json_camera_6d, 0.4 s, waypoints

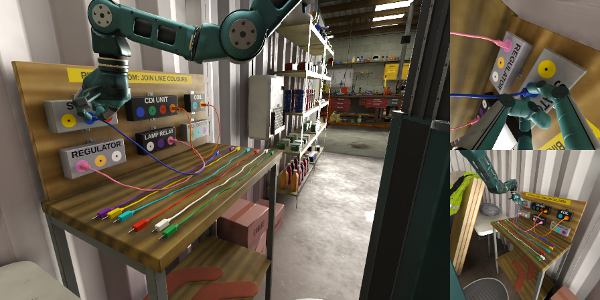R -332 -81 571, -62 54 57, -56 -81 15, 20, tips 0 29 105, 11 6 150, -11 6 150. Base. Camera 267, -2 -96 -27
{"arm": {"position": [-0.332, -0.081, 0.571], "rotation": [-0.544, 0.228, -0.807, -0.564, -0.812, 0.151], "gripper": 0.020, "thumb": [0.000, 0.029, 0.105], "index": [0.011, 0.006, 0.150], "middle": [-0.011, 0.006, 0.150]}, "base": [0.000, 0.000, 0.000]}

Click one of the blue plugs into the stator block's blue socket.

{"arm": {"position": [-0.336, -0.081, 0.574], "rotation": [-0.544, 0.226, -0.808, -0.562, -0.813, 0.152], "gripper": 0.005, "thumb": [0.000, 0.030, 0.107], "index": [-0.006, -0.003, 0.140], "middle": [0.006, -0.004, 0.139]}, "base": [0.000, 0.000, -0.001]}
